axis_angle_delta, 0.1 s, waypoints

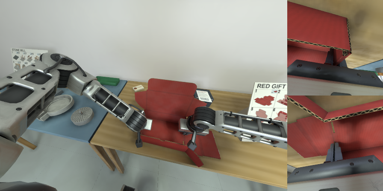R 422 -131 792, 27 0 -96, -3 100 -1, 2. L 420 101 793, 52 4 -85, -2 100 4, 11. Base. Camera 120 20 1260, 74 18 -64, 24 -97 0

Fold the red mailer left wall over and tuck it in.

right position: -0.1 -0.1 -0.8; rotation: -0.45 0.89 0.02 1.7; gripper: 0.0
left position: 0.5 -0.1 -1.8; rotation: 0.24 -0.93 0.28 2.7; gripper: 0.8
